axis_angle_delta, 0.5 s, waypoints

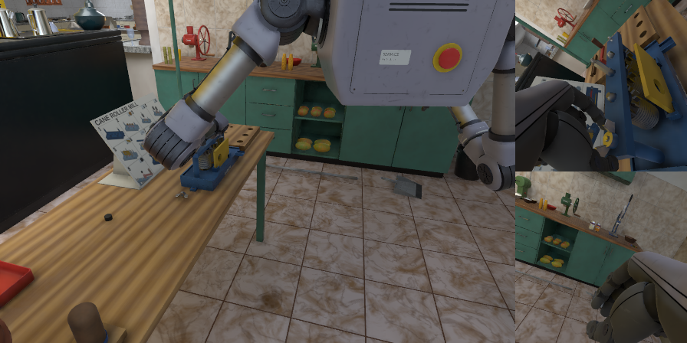R 458 -328 321, 38 15 -92, 87 -41 29, 14, tips 15 32 124, 22 61 125, 5 61 125, -11 40 66, -27 38 60. L 400 503 173, 6 30 -95, -98 -14 -11, 18, tips 15 -25 124, 23 -73 125, 5 -43 74, -11 -40 65, -27 -38 59. Base. Camera -647 264 645, 88 1 -48, 1 -100 1

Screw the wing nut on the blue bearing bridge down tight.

right position: 0.0 0.0 0.0; thumb: 0.0 0.0 0.0; index: 0.0 0.0 0.0; ring: 0.0 0.0 0.0; little: 0.0 0.0 -0.1
left position: 0.6 0.1 0.0; rotation: 0.69 -0.70 0.17 0.2; gripper: 0.0; thumb: 0.1 -1.5 -0.4; index: -0.2 2.2 -0.5; middle: 0.0 0.0 -0.3; ring: 0.0 0.0 -0.2; little: 0.0 0.0 -0.2
base: 0.0 0.0 0.0
